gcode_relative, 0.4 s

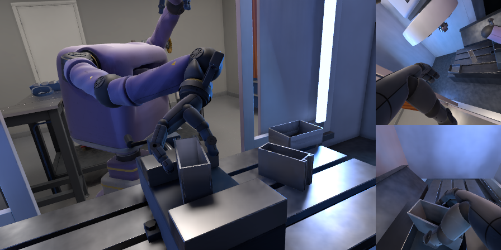R 640 -593 162, 48 -49 -73, -79 -59 -13, 61, tips 17 2 106, 26 78 107, 7 78 107. L 406 -79 460, 0 0 -100, -100 0 0, 83, tips 17 11 104, 26 -92 107, 7 -92 107. Camera 786 -907 336, -39 86 -33, 92 38 -11

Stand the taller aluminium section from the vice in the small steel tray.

T1 G91 G1 X-0.4 Y-0.6 Z-6.1 A0.0 B0.0 C0.0 S56.9
T1 M100 (thumb) 0.0 3.2 0.4
T1 M100 (index) 0.0 -2.9 0.0
T1 M100 (middle) 0.0 -2.9 0.0
